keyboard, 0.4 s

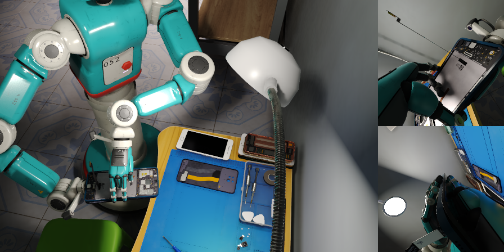R -164 616 363, 47 -88 1, 88 47 3, 20, tips 36 69 49, 18 96 62, 4 102 67, -12 96 64, -25 81 56. L -158 654 367, 0 98 -21, 1 21 98, 46, tips 12 7 77, 14 -72 81, 3 -25 70, -8 -69 81, -14 -26 39. Camera 782, 0 77 64, 100 0 0

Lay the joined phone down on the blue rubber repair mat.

R> x1 middle 0 1 -2 ring 0 0 -1 little 0 1 -1 L> f4 x15
